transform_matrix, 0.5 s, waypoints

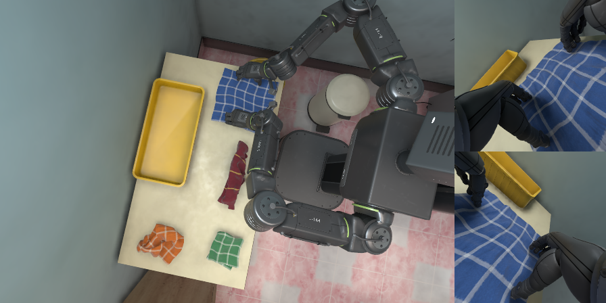R 511 -222 18, 0 0 -100, 100 -1 0, 74, tips 12 -4 105, 18 82 105, 3 83 105, -11 82 103, -23 82 89. L 507 -64 18, 1 0 -100, -99 12 -1, 72, tips 13 3 105, 17 -79 107, 4 -83 105, -11 -83 102, -23 -82 89. Base. Camera 499 146 995, 2 -7 -100, -96 -27 0
right matrix: 0.011 1.000 0.005 0.511 1.000 -0.011 -0.001 -0.222 -0.001 0.005 -1.000 0.018; gripper: 0.074; thumb: 0.012 -0.004 0.105; index: 0.018 0.082 0.105; middle: 0.003 0.083 0.105; ring: -0.011 0.082 0.103; little: -0.023 0.082 0.089
left matrix: -0.121 -0.993 0.005 0.507 -0.993 0.120 -0.005 -0.064 0.004 -0.006 -1.000 0.018; gripper: 0.072; thumb: 0.013 0.003 0.105; index: 0.017 -0.079 0.107; middle: 0.004 -0.083 0.105; ring: -0.011 -0.083 0.102; little: -0.023 -0.082 0.089
base: 0.000 0.000 0.000

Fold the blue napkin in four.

right matrix: 0.011 1.000 0.004 0.510 1.000 -0.011 0.000 -0.222 0.000 0.004 -1.000 0.008; thumb: 0.013 -0.004 0.105; index: 0.018 0.083 0.105; middle: 0.003 0.082 0.105; ring: -0.011 0.083 0.103; little: -0.023 0.083 0.089
left matrix: -0.121 -0.993 0.006 0.506 -0.993 0.121 -0.005 -0.064 0.004 -0.006 -1.000 0.007; thumb: 0.013 0.004 0.105; index: 0.018 -0.083 0.105; middle: 0.003 -0.083 0.105; little: -0.023 -0.084 0.089
